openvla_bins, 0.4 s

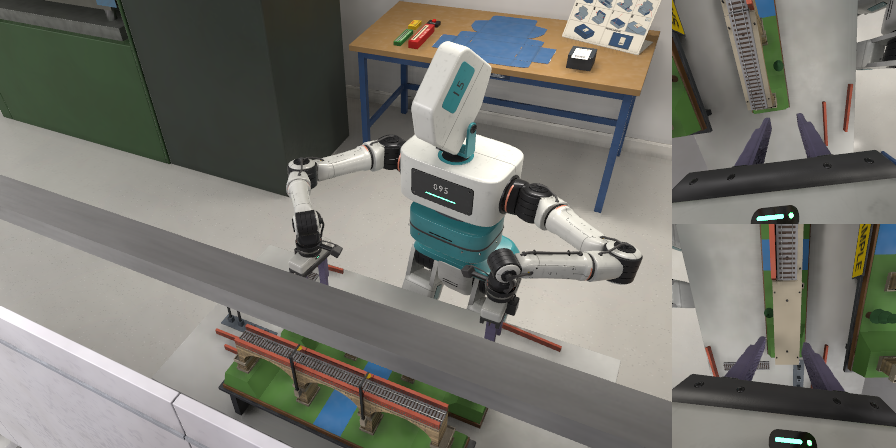R -57 195 1688, 7 76 64, -61 54 -58, 68. L 395 289 1507, 7 76 65, 48 -60 64, 48. Base. Camera 1444, -8 -76 -64

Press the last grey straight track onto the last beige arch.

88 107 178 135 206 194 135 128 128 128 128 128 128 95 128 128 128
